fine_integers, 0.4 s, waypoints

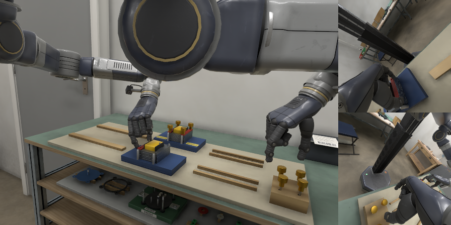R 382 -360 130, 0 0 -100, -65 76 0, 46, tips 15 5 124, 15 88 125, 6 44 74, -10 40 66, -22 39 59. L 400 42 74, 0 -24 -97, 100 0 0, 36, tips 15 -12 125, 15 -82 126, 6 -43 74, -10 -40 66, -21 -39 60. Base. Camera -157 -336 329, 86 45 -23, 47 -88 4
38203,-35997,12957,10799,-29474,-55,4564,1532,538,12417,1492,8830,12529,611,4373,7399,-973,4044,6555,-2161,3921,5927,39972,4184,7412,20970,20881,-2551,3581,1541,-1164,12466,1505,-8165,12577,639,-4325,7381,-968,-4029,6585,-2140,-3938,5956,0,0,0

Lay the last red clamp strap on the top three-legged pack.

38205,-36000,12957,10798,-29475,-58,4515,1528,548,12419,1494,8847,12529,659,4377,7464,-976,4049,6550,-2088,3927,5953,39969,4711,8094,21098,21013,-2337,4724,1461,-421,12418,1510,-8917,12530,640,-4326,7392,-969,-4031,6588,-2110,-3952,5925,0,20,-3
